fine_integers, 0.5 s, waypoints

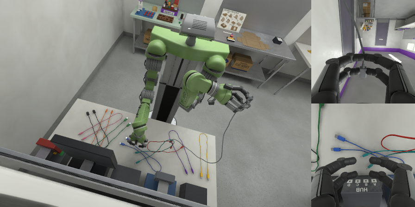R 556 -162 129, 5 0 -100, 0 100 0, 26, tips 18 -21 131, 18 21 131, -18 21 131, -18 -21 131. L 447 279 680, 8 99 -11, -100 9 0, 0, tips 19 7 130, 18 -4 130, -18 -13 130, -18 14 130. Base. Camera 897 -90 1124, -59 -2 -81, -23 96 14
55627,-16163,12920,60,30884,21,2633,1842,-2140,13089,1842,2093,13088,-1842,2093,13088,-1842,-2093,13089,44681,27913,68031,-12202,13297,10970,0,1872,686,12980,1842,-447,12950,-1842,-1328,12970,-1842,1380,12953,0,0,0

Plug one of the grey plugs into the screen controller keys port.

55607,-16183,12938,60,30877,16,2608,1842,-2134,13090,1842,2097,13115,-1842,2097,13115,-1842,-2097,13115,44639,27875,68062,-12199,13298,10966,0,1843,-1441,11077,1842,2707,9839,-1842,1907,10118,-1842,-1891,10192,3,-1,1
